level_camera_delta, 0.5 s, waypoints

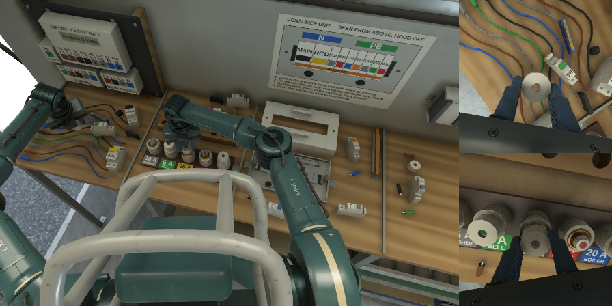R -153 866 535, 0 100 0, 99 0 14, 34. L -506 788 578, -17 94 30, 86 0 51, 35. Base. Camera 943, -1 86 51, 100 1 0

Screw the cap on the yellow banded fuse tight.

R500500500501621501466 L500500500500500500465
